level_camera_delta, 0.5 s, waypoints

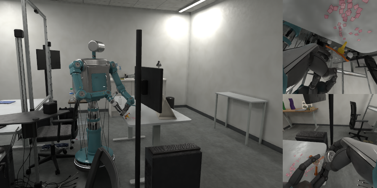R -207 515 2010, 63 76 17, 11 13 -99, 33, tips 15 24 124, 24 72 125, 6 73 125. L -180 542 2023, -13 -5 -99, 58 -81 -3, 34, tips 15 -25 124, 24 -75 125, 7 -72 125. Base. Camera 626, 0 17 99, 100 -1 0

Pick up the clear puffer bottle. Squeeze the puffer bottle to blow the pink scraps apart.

R500500500500500500474t504538485i497477493m500477492 L500500500500500500471t504462486i498523494m498522493 B500500500
